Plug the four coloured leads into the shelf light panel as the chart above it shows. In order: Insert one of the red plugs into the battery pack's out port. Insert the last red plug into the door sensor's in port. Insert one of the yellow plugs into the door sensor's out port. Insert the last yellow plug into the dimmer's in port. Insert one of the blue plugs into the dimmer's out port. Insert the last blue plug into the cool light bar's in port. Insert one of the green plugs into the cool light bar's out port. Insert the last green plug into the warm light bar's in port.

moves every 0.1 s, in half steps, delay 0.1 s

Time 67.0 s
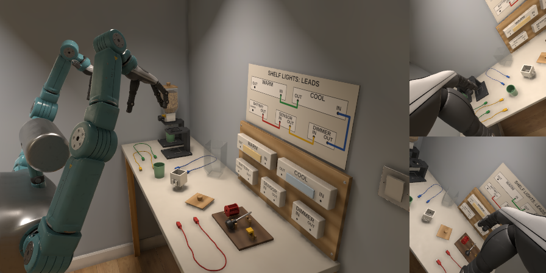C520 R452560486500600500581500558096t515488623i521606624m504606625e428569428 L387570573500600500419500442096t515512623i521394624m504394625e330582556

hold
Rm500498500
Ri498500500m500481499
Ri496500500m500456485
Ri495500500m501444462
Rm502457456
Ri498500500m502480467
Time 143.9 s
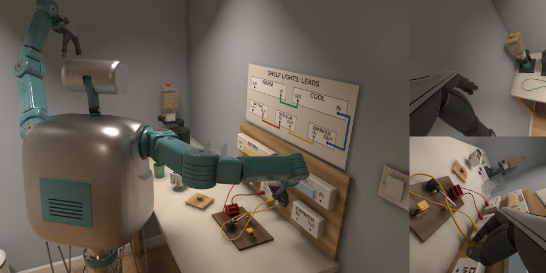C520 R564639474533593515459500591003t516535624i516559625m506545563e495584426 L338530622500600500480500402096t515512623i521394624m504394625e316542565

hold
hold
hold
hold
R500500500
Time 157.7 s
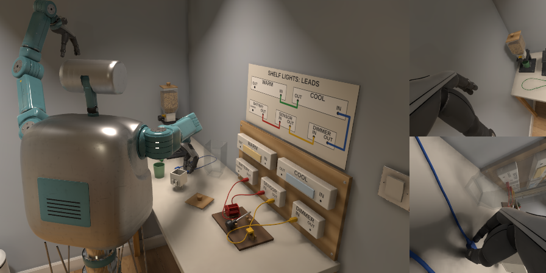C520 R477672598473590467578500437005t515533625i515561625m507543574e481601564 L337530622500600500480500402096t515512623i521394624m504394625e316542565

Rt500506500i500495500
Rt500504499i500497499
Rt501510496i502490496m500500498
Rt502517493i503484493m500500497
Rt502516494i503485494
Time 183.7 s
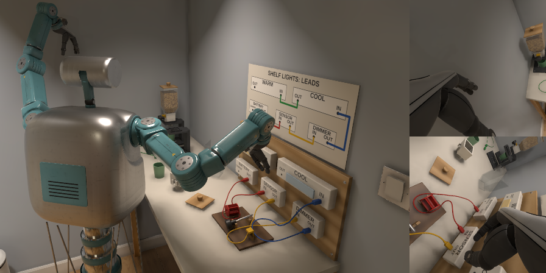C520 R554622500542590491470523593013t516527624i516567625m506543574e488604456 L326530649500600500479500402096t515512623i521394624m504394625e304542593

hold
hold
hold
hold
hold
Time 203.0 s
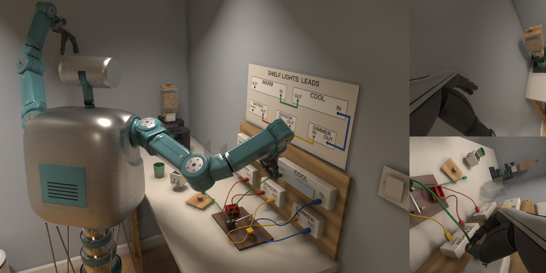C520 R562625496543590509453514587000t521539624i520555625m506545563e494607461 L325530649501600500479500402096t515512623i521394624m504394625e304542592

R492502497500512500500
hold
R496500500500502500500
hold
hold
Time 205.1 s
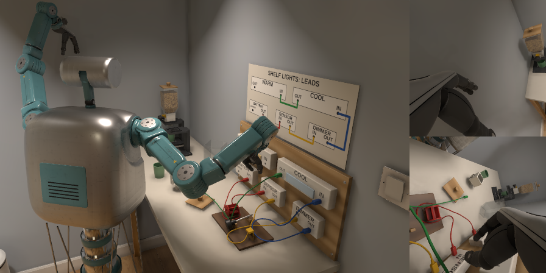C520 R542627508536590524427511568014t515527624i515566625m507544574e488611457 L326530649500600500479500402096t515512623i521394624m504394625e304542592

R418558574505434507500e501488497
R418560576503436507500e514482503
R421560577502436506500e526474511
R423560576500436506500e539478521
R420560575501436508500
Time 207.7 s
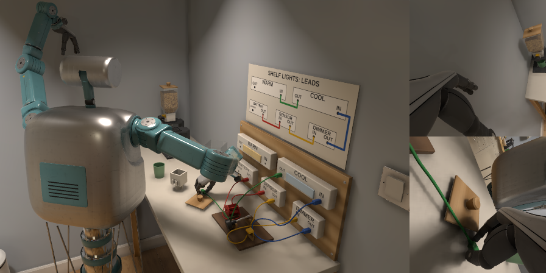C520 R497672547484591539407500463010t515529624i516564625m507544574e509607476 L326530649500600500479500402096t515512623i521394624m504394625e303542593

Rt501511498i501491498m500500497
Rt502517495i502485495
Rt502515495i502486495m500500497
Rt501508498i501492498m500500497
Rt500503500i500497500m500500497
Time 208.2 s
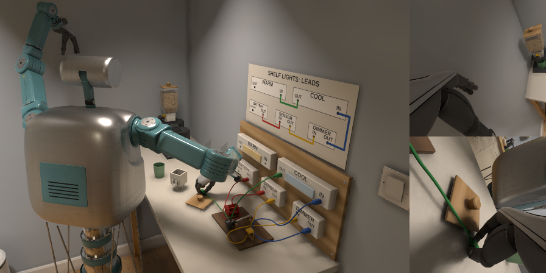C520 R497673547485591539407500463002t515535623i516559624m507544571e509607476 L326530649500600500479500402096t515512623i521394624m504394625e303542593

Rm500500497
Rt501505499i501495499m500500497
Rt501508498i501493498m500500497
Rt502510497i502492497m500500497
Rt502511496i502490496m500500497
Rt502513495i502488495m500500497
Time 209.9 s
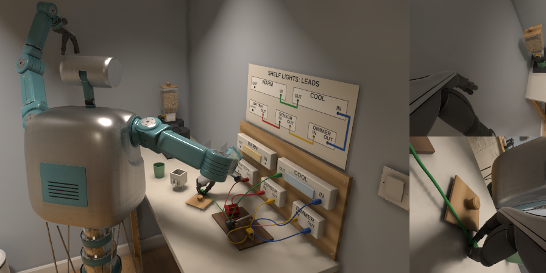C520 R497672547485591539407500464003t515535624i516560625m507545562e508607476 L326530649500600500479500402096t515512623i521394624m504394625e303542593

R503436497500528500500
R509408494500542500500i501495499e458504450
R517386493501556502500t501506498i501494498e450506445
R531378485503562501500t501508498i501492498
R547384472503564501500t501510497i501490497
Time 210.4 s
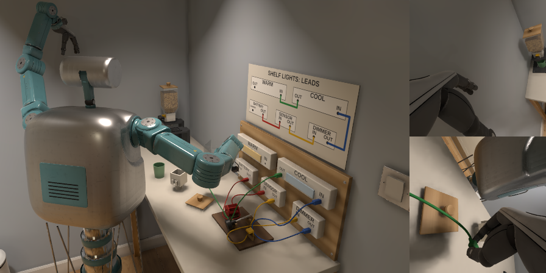C520 R500651546499591543400500498003t515535623i516560624m507545562e498607464 L326530649500600500479500402096t515512623i521394624m504394625e304542592

R565396459501566502500t501512496i502489496
R580410448501566502500t501513496i502487496
R590424440500566500500t502515495i503485495
R595434436500566500500e469488478
R598446433502566499500t502516495i503484494e476486484
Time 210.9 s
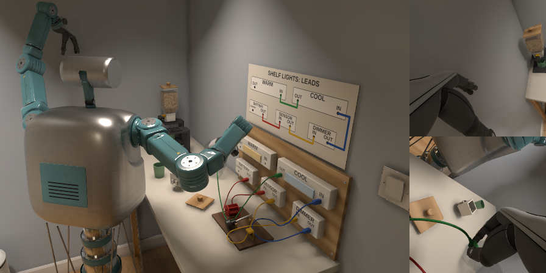C520 R523625532525590535419500558002t515535623i517559625m507545562e488602455 L326530649500600500479500402096t515512623i521394624m504394625e304542592

R599460430502564499500
R596482438499560498500
R586512457499554498500
R566530478499540498500
R541528494499520498500
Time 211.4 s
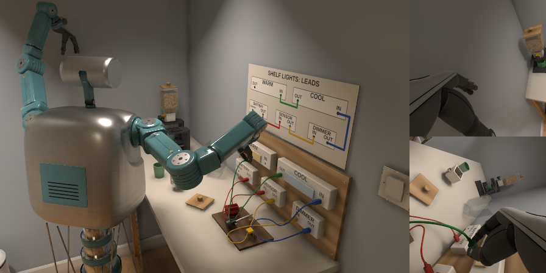C520 R545622518538590520454499589002t515536624i517559625m507545562e484600453 L326530649500600500479500402096t515512623i521394624m504394625e304542592

R520518503499508498500
R509508505t502513496i501487495
Rt502508497i500492497
Rt501506498i499494498
Ri500494498
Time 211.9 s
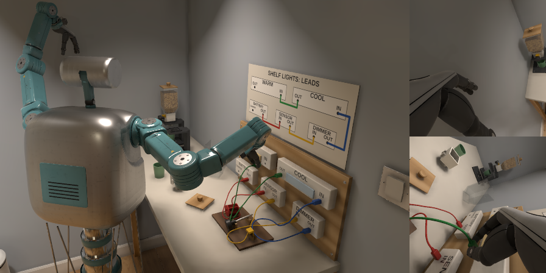C520 R549625518540590518460500591002t515535624i516559625m507545562e485600453 L326530649500600500479500402096t515512623i521394624m504394625e304542592

hold
hold
R503502501501498497500
R508504503503494492500
R512502504503494492500
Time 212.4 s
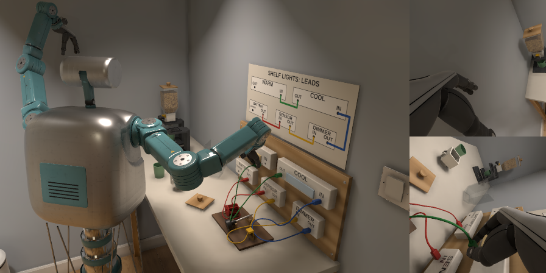C520 R549625519542589519458500591003t515535624i516559625m507545562e485601454 L326530649500600500479500402096t515512623i521394624m504394625e304542592

R513500506
R511500506
R510500504
R510500503
R508500503502498499500
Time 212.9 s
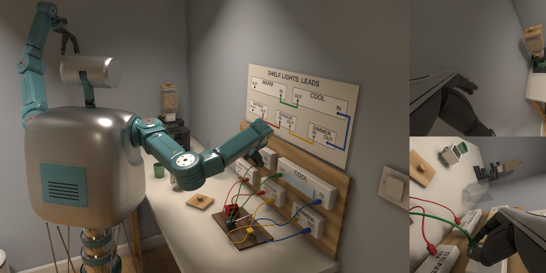C520 R552625520543588521457500590003t516535624i516559625m507545562e487601455 L326530649500600500479500402096t515512623i521394624m504394625e304542592

R508502503502496499500t500508498i501492498
Rt500510497i501490497
Rt500512497i502488496
R503500503t499513496i502486495
Rt500515495i503484494
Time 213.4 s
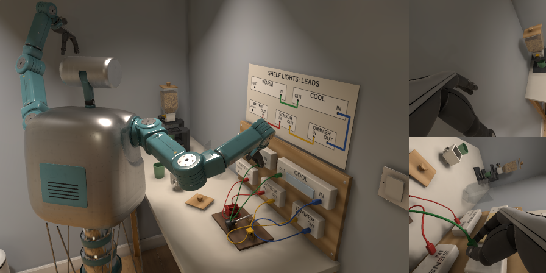C520 R553625520543588522455500589002t517535624i516559625m507545562e488602455 L326530649500600500479500402096t515512623i521394624m504394625e304542592

R505500502500498500500t500522491i504478490m500500501
R513500506497490503500t502535482i507466480
R520498507496482506500t503539478i507462476
R521498509499480503500t503540477i506462475
R519500510502482499500
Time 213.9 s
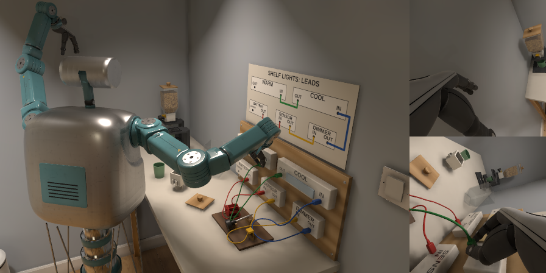C520 R554625520538589524446500584000t519537623i517558624m507545563e493600459 L325530649501600500479500402096t515512623i521394624m504394625e304542592

R519504510501488497500
R521506509501492497500t499538478
R520506507t500538477i509462476
R517504506499502498500
R510504504499510498500
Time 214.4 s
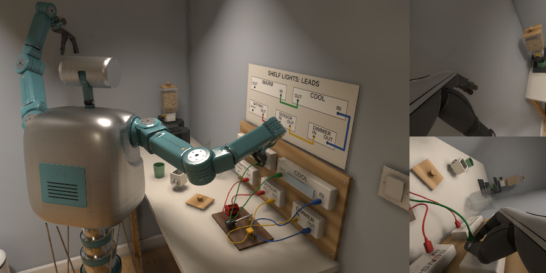C520 R555625521536589527441500581000t526540622i516559625m507545563e496600461 L325530649501600500479500402096t515512623i521394624m504394625e304542592

R504504500500518500500
R497502499501526502500
R493502499499530503500
R495502498
R497500497500508500500
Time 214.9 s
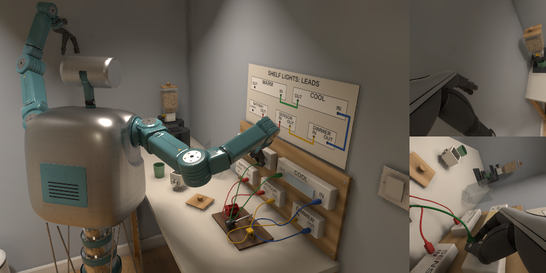C520 R554625521540590520456500590000t522539623i516560625m507545563e491600457 L326530649500600500479500402096t515512623i521394624m504394625e304542592

hold
hold
Rt500536479i508462478m500500499
R500502496t500518492i504480492
R502502495500498500500t500499500i500499500m500500501
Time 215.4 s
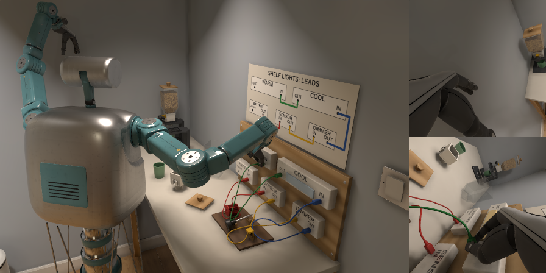C520 R554625521540589520456500590000t523539623i516560625m507545563e491600457 L326530649500600500479500402096t515512623i521394624m504394625e304542592

R503502497i500501500m500500501
Rt500499500
Rt500499499i499501499
Rt500498499i500501499
hold
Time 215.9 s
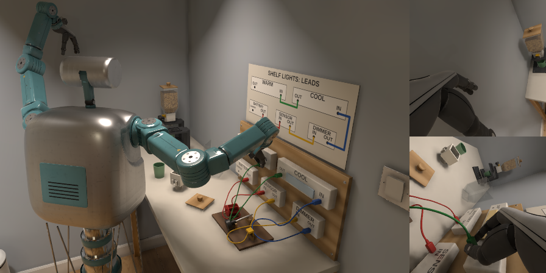C520 R555625520540589520456500590004t523536622i515563625m507545564e491600457 L326530649500600500479500402096t515512623i521394624m504394625e304542592

R499500498i500501500
R490500496499502503500t493496502m499498511
R478502494499504503500t494504500i501492498m499498509
R473502492499506503500t494495502i500500501m499499509
R475502491499506503500t498502499i500497499m500501503
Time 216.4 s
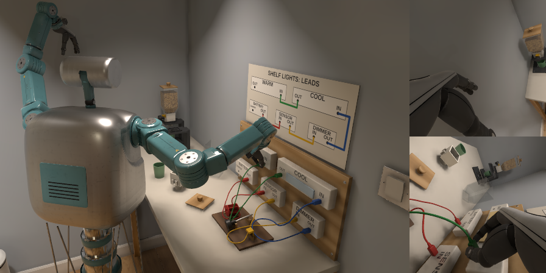C520 R551626519539590519458500591003t516534623i516561624m506543572e488600455 L326530649500600500479500402096t515512623i521394624m504394625e304542592

Rt500510497i501491497m500501498
R495500498t499497501i499501501m500500501
Ri499504502m500500501
hold
hold
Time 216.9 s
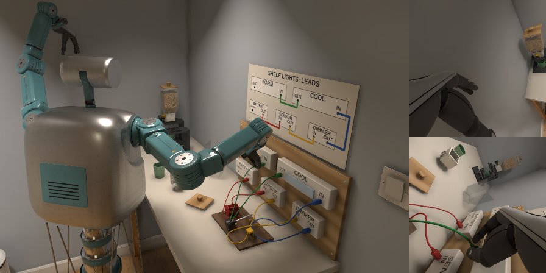C520 R549626518539590518459500591008t515531624i515563626m506543574e486600454 L326530649500600500479500402096t515512623i521394624m504394625e304542592

R500502500t500506500i500494500
R500504500
Ri501493500
Rt500505500i501493500
Rt500504500i501494500
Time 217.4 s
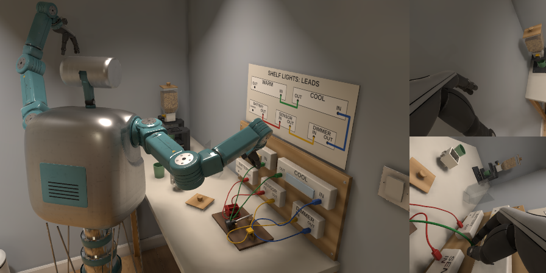C520 R549626518539590518459500591000t515537625i516556627m506544574e486600454 L326530649500600500479500402096t515512623i521394624m504394625e304542592

R503500501t500505500i500498499
R509498505500496500500t500505498i501492497
R516498507500492500500t501513496i503484495m500500498
R519498505499492498500t501521492i504478491m500500497
R521498504501494497500t500523491i503479491m500500497
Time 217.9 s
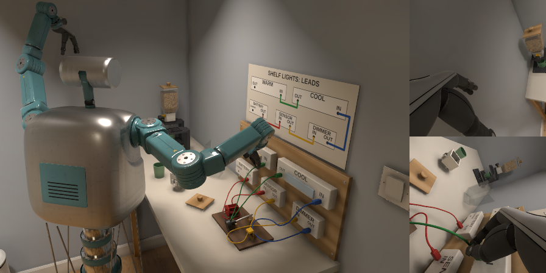C520 R550626519537591519456500590000t518536625i518551626m506544572e488600455 L325530649501600500479500402096t515512623i521394624m504394625e304542592

R517498506501496497500m500500497
R515496511t499521492i502482492m500500497
R514500514t498515495i501487495m500500497
R512504514t497510497i500492497m500500497
R515506509
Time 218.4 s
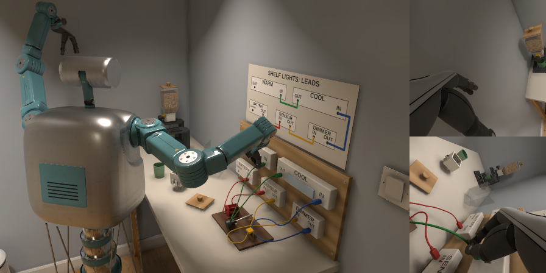C520 R551625519537591519454500589000t520536625i519552626m506544567e490600456 L325530649501600500479500402096t515512623i521394624m504394625e304542592

R515506505
R520504507503496497500t496512496i500490496m500500501
R526504511502494495500i500488496
R527502513t497514496i501487495
R527502513
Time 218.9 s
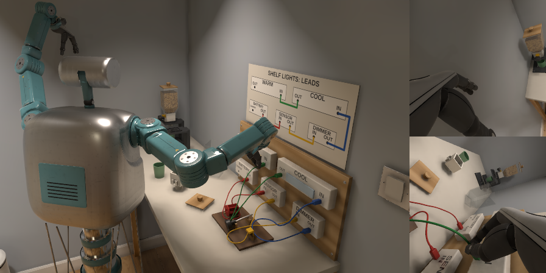C520 R551625519537591521451500587000t520538625i517553626m506544568e491600457 L325530648501600500479500402096t515512623i521394624m504394625e304542592

R521504509501504497500t497515495i502484494m500500499
R512506504502508499500
R505506502500512500500t496517494i501482493m500501498
R498504501500514500500
R496504500500510500500t497519493i500480492m500501498
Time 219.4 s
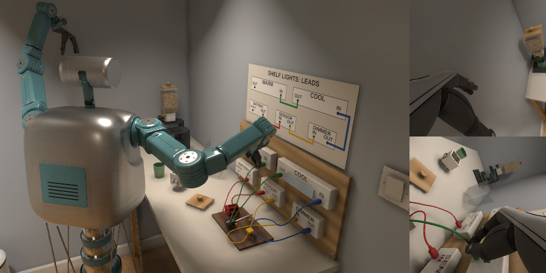C520 R551625520539590518458499591000t520537625i525551626m506545566e489600455 L326530649500600500480500402096t515512623i521394624m504394625e304542592

hold
Rt497522491i496481491m500500498
Rt499523491i500479490m500500498
hold
hold
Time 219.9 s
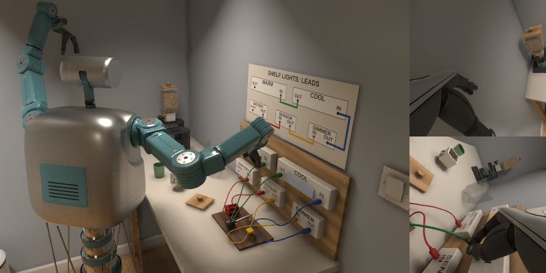C520 R550625519539591518459499591000t516538625i517552626m506545564e487600455 L326530649500600500479500402096t515512623i521394624m504394625e304542592

R499502498498500501500
Rt500516495i503484494
R499502498t500510497i502490497m500500501
Rm500499503
Rt499511496i499488495
hold
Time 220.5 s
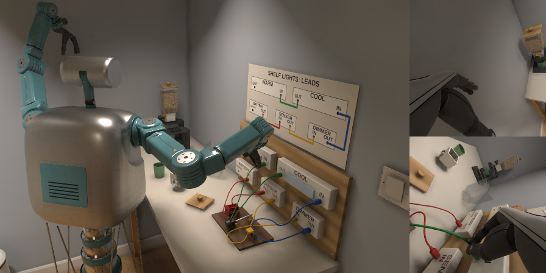C520 R550625519538591517459500591000t516538625i517553626m506544565e487600455 L326530649500600500479500402096t515512623i521394624m504394625e304542592

Rt501513496i502486495m500500501
Rt501507497i502492497m500500502
R500500500t500497499i499504499m500500505
Rt500490500i498513500m500500506
Rt500489500i498513499m500500506
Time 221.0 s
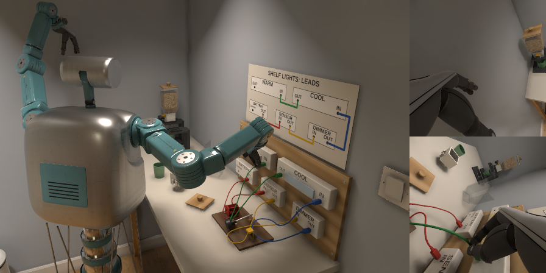C520 R550625519538591517459500591000t515535624i516557625m506544571e487600455 L326530649500600500479500402096t515512623i521394624m504394625e304542592

Rt500490500i499511500m500500502
R500498500t500496500i500504500m500500502
Ri500501500
R497496499t500501500
R495490498
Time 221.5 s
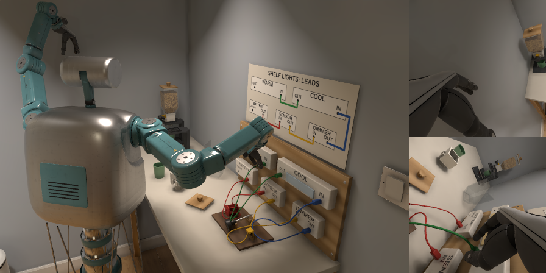C520 R550625519538591517459500591014t515527625i515567625m506544574e487600455 L326530649500600500479500402096t515512623i521394624m504394625e304542592

R484474493
R474454489
R458440480e480496489
R438438473e473522487
R437448472e480540493
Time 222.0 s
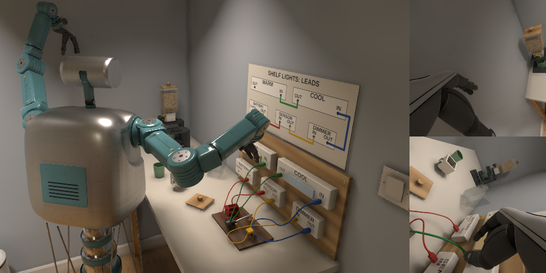C520 R543615516538591517459500591013t515527624i515566625m506544574e483599452 L326530649500600500479500402096t515512623i521394624m504394625e304542592

R452462476e494538502
R473478487e499524503
R490492496e501510502
hold
R500500500
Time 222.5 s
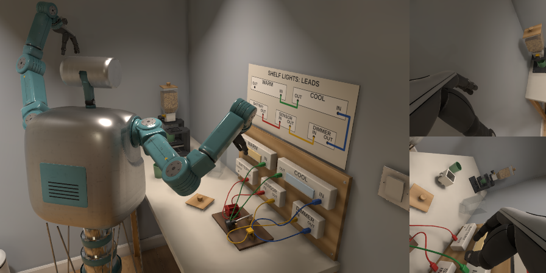C520 R534608512538591517459500591013t515527624i515566625m506544574e482605452 L326530649500600500479500402096t515512623i521394624m504394625e304542592

hold
hold
hold
hold
hold
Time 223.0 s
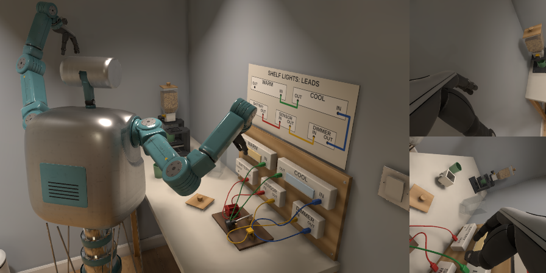C520 R534608512538591517459500591013t515527624i515566625m506544574e482605452 L326530649500600500479500402096t515512623i521394624m504394625e304542592

hold
hold
hold
hold
hold
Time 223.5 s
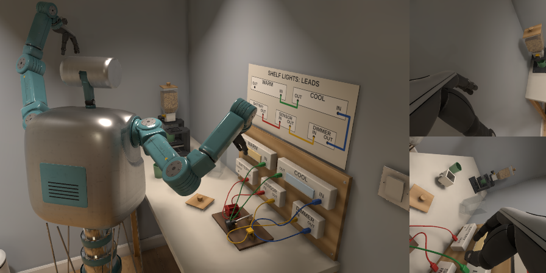C520 R534608512538591517459500591013t515527624i515566625m506544574e482605452 L326530649500600500479500402096t515512623i521394624m504394625e304542592

done
